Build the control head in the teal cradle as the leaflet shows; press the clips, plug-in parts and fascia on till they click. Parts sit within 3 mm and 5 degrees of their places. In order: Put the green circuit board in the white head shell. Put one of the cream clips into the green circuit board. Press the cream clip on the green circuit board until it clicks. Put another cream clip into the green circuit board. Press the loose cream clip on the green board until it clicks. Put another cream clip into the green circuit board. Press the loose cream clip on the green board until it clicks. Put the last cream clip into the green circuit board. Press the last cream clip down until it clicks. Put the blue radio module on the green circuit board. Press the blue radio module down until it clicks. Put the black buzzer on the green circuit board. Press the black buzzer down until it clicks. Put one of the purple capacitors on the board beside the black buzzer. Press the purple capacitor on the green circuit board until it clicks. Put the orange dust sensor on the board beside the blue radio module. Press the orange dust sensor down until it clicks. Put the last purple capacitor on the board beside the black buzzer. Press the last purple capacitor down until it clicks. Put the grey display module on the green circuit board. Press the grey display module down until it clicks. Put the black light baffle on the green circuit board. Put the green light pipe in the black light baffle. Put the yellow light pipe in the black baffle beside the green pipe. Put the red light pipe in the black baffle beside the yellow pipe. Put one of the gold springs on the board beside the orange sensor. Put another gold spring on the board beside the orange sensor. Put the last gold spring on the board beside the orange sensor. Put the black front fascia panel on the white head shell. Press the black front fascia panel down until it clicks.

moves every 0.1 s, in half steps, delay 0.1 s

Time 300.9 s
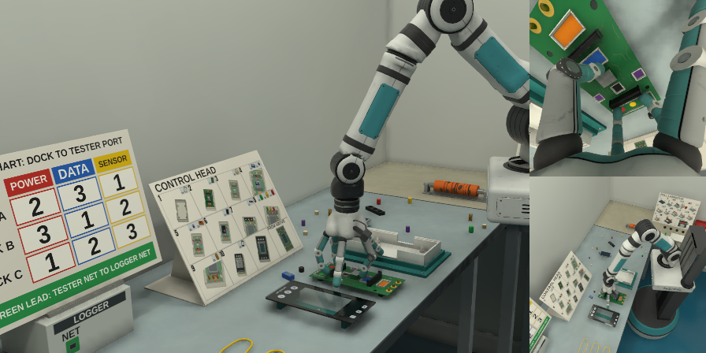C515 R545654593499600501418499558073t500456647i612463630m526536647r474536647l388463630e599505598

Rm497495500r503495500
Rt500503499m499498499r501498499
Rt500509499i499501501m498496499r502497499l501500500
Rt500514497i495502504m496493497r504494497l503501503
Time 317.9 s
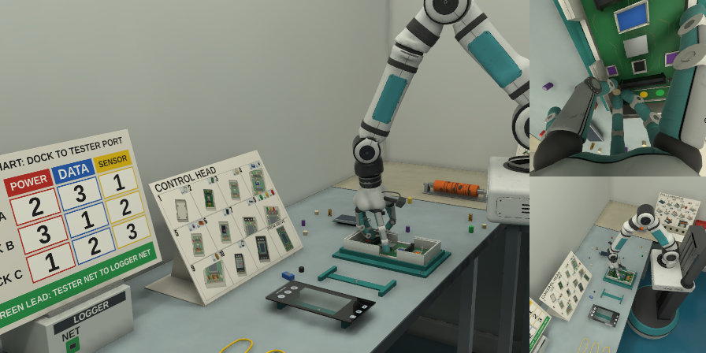C515 R573652646515598509404512527013t500486647i605466635m508511646r491512647l394465635e608500623

R501498498r497504500
R503496499m503504502
R502488501m503504502r499500500
R502480501r501498501
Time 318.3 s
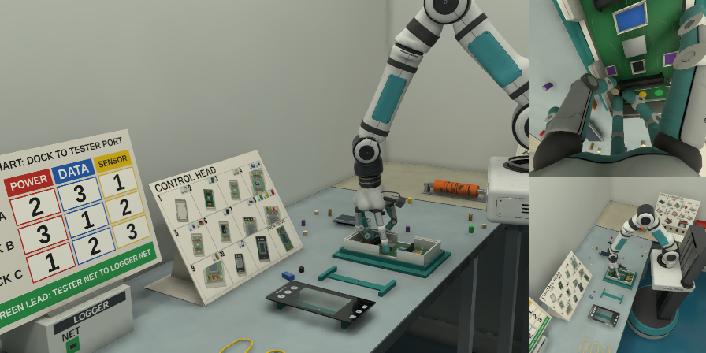C515 R573652645515598509404512527020t500483647i605466635m510514646r488516647l394465635e609500622

R503484499i503499498m500499500r502498500l497499498
Ri505498496m499498500r502498500l495499497
Ri505498496m498497499l495499496
Ri504499497l497499497
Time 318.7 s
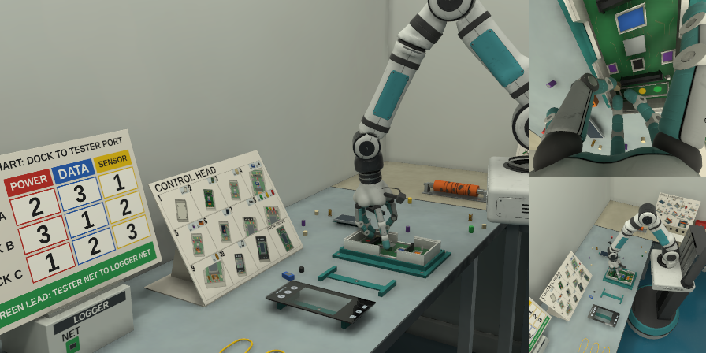C515 R573649645515599509404512527019t500483647i609464632m510515647r490514647l390464632e610499622

Rt500502500i503499497m499498500r501498500l498499498
R503498502498502503500t500505500m497496500r503495500
R505498503497502508500t500505500
R505498503498502511500t500505500m497495500r504495500
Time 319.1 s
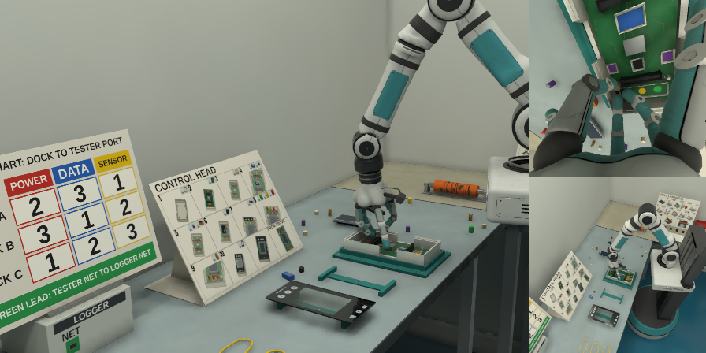C515 R573649645513599508405511528012t500486647i612463629m508512647r492511647l388463630e611498622

R505496503498502511500t500505500m497495500r504495499
R505496503498502511500t500505500m496495500r505494501
R506500502498504511500t500505499m495494501r505494501
R504508501i500500501m495495500r504496499
